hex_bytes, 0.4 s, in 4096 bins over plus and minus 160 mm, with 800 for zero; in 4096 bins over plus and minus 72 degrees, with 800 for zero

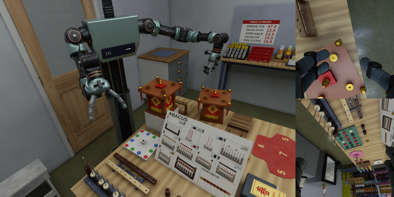R -205 397 577, 28 83 -49, 87 0 50, 126, tips 0 -75 146, 12 74 147, -12 74 147. L 414 478 1119, -15 98 12, 81 5 59, 50, tips 0 34 146, 12 -33 147, -12 -33 147. Base. Camera 795, -4 52 86, 100 8 0

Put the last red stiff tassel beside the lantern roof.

done
